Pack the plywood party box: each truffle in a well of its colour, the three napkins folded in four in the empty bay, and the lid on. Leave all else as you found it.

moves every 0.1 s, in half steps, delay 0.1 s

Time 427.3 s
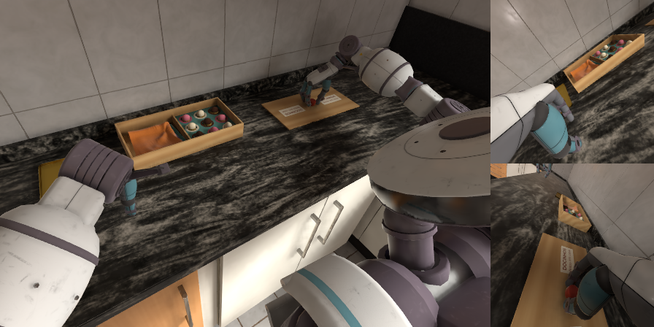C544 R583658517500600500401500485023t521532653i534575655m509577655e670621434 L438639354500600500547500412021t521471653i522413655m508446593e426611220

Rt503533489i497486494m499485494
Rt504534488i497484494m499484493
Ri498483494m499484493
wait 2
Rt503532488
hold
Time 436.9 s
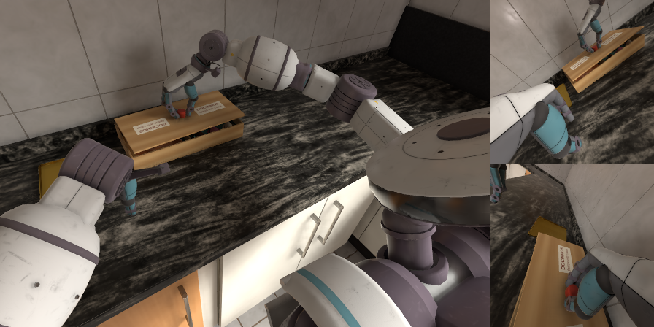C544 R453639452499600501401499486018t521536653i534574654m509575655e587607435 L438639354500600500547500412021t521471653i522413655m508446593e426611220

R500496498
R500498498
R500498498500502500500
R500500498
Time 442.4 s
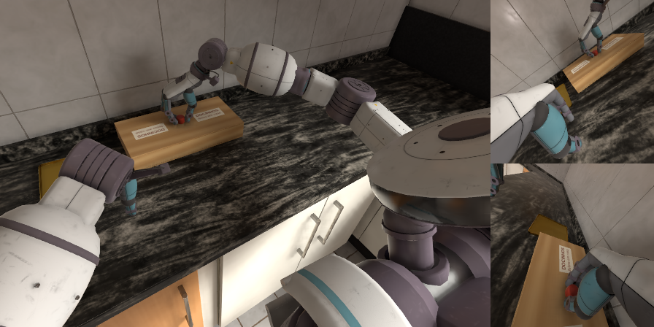C544 R451644451498600501401498487020t521535653i534575655m509575655e587610435 L438639354500600500547500412021t521471653i522413655m508446593e426611220

R502504500t501500500i500501500m500501500
R502502500t500499500i500501500m500501500
Rt500495500i500505500m500505500
R500500500t500491500i500511499m500511499
R500498500t500487500i499514499m500515499
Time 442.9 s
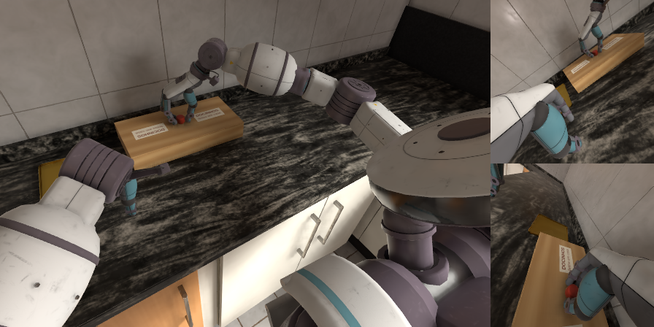C544 R452644451498600501401498487027t521532653i535579655m509580655e587610435 L438639354500600500547500412021t521471653i522413655m508446593e426611220

Rt501485500i499513500m500513500
Rt500489500i499511500m500510500
Rt500496500
Rt500501500m500503500
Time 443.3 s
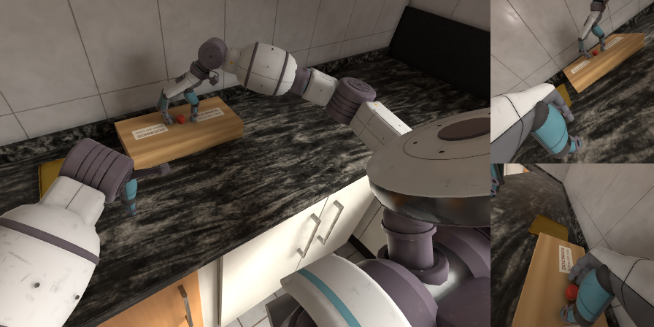C544 R452644451498600501401498487058t521517653i534595654m509595654e587609435 L438639354500600500547500412021t521471653i522413655m508446593e426611220

hold
R500496500t500500501i500502500m500502500
R500482500t500496500i500505500m500505500
R500466500t500492500i500508500m500508500
R502444500t500490500i500510500m500510500
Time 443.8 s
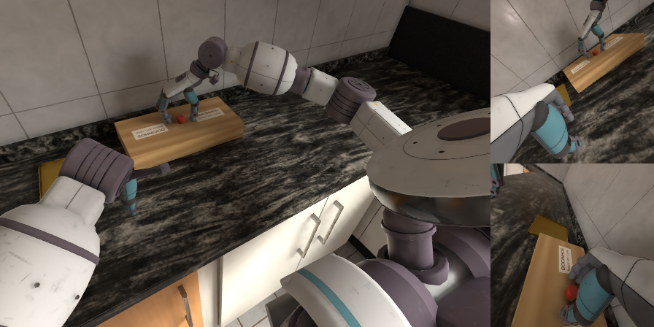C544 R452643451498600501401498487061t521517653i533599654m509599654e587609435 L438639354500600500547500412021t521471653i522413655m508446593e426611220

R504432499t500489500i500511500m500511500
R520440498t500491500i500508500m500509500
R542462494m500505500
R562480492
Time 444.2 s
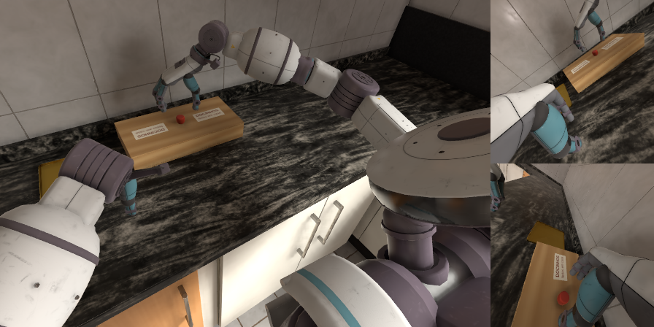C544 R453631450498600501401498487086t521505653i534611654m509611654e587602435 L438639354500600500547500412021t521471653i522413655m508446593e426611220

R574492491
R579498488
R579500486
R577500487498498498500
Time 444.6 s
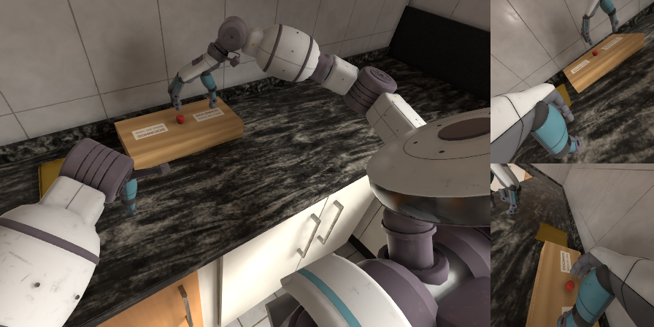C544 R468628448498600502401498487090t521503653i534613654m509613654e603602439 L438639354501600500547500412021t521471653i522413655m508446593e426611220

R577500489
R579498488
R579498488
R579498488
